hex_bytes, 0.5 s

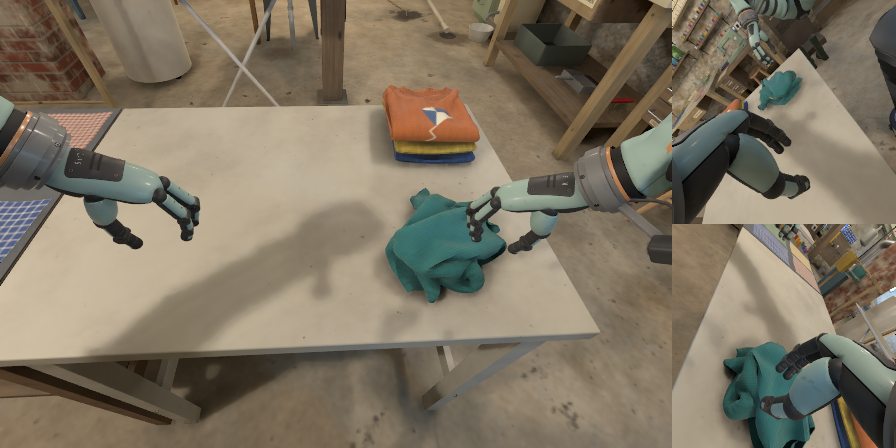R 212 322 238, 0 100 0, -88 0 48, 33, tips 13 17 104, 18 62 105, 4 62 105. L -194 283 211, -1 100 0, -95 -1 -31, 40, tips 13 -13 104, 18 -66 105, 4 -66 105. Base. Head -3 35. Camera 442, 1 78 63, 100 -1 0

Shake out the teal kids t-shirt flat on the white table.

5CB7238F38047FCB9098180080080080080080080080080080080080080080080080C800800800800800800800800800800800800800800
